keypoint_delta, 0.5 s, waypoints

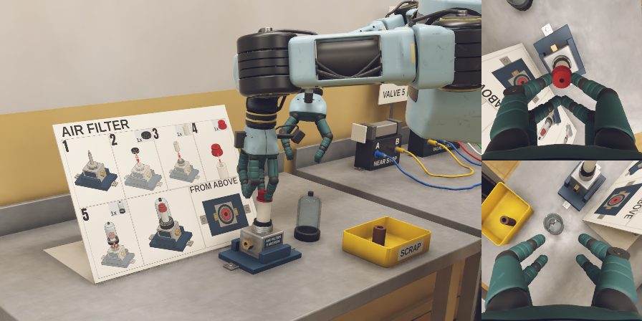R 165 412 1560, -4 91 -40, -99 0 11, 47, tips 18 -31 131, 19 32 131, -19 31 131, -19 -31 131. L 57 444 1366, 0 100 0, 29 0 -96, 20, tips 19 18 131, 19 -18 131, -19 -6 127, -19 5 127. Base. Camera 585, 2 27 96, 100 -6 0

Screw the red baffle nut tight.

R500500500505500500496500501i500500500m500500500r500500500 L500500501495499513505499487t500495499i500507498m500503499r500497499 B500500500
